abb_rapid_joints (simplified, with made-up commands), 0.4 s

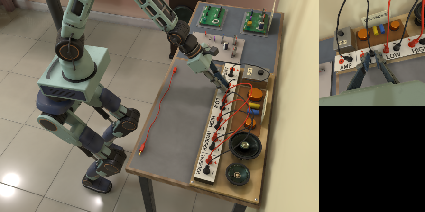R joints -20 23 -18 116 16 2 -6, 635 20 919, 65 -5 -76, -7 -100 1, 21. Torso joints 276. Base. Camera 630 -831 1801, -19 61 -77, 97 24 -5
MoveAbsJ [-20.0,23.2,-18.2,116.1,15.8,1.9,-6.1], v10, fine, tool0;
g_MoveTo 20.6;
Set_torso [275.6];
Set_base [0.0,0.0,0.0];

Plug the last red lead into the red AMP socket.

MoveAbsJ [-25.4,19.0,-23.7,118.5,16.2,5.4,-4.2], v80, fine, tool0;
